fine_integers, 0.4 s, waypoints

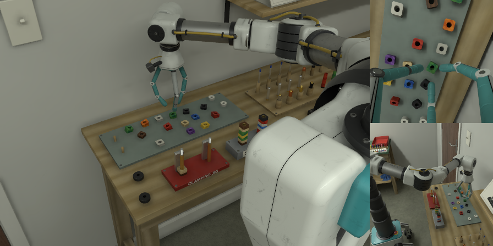R 691 -278 53, -1 0 -100, 92 -40 -1, 36, tips 0 -24 199, 21 12 199, -21 12 200. Camera -102 308 748, 61 -49 -62, -63 -78 -1
69061,-27789,5269,-26199,-17237,181,3551,0,-2406,19943,2109,1208,19924,-2069,1235,19984

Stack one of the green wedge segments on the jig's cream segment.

68531,-27525,1248,-25885,-17025,471,3559,0,-2411,19940,2139,1272,19932,-2081,1230,19942
